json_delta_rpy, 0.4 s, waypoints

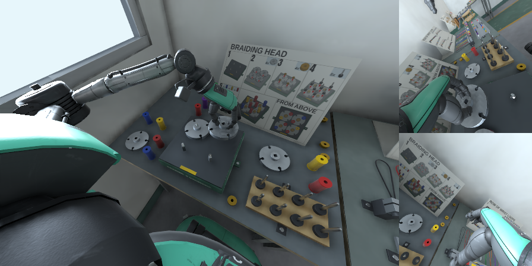R 421 -213 321, 0 0 -100, 100 0 0, 96, tips 15 -12 123, 21 106 124, 4 106 125, -13 107 122, -28 104 102. L 428 155 131, -1 -1 -100, -33 94 0, 22, tips 13 -29 124, 24 -65 125, 5 -67 125, -10 -43 56, -22 -42 51. Base. Head 31 43. Camera 137 43 463, 51 38 -77, 51 -86 -8

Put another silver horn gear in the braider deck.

{"right": {"position": {"x": -0.4, "y": -0.1, "z": 0.1}}, "left": {"position": {"x": -3.1, "y": 0.2, "z": -8.9}, "rotation": {"roll": 0.0, "pitch": 0.0, "yaw": 1.1}, "grip": 0.07, "thumb": {"thumb_x": 2.6, "thumb_y": -25.9, "thumb_z": -9.9}, "index": {"index_x": -2.1, "index_y": 10.1, "index_z": -3.5}, "middle": {"middle_x": -0.1, "middle_y": 15.3, "middle_z": -6.2}, "ring": {"ring_x": -0.3, "ring_y": 0.5, "ring_z": -0.2}, "little": {"little_x": 0.4, "little_y": 0.0, "little_z": -0.1}}, "base": {"forward": -0.1, "left": 0.0, "turn_left": 0.0}}
